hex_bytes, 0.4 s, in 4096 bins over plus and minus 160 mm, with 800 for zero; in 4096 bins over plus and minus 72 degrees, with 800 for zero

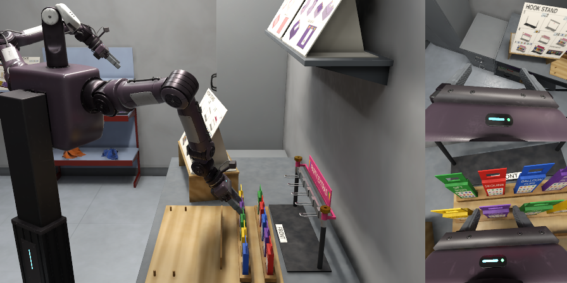R 97 732 1362, 64 77 -2, -3 0 -100, 74. L -464 317 2031, 68 72 16, 23 0 -97, 110. Base. Camera 827, 0 33 94, 100 0 0

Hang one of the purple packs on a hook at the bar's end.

7FD7FB84B80080080053C7FB8017F8800800800000800800800
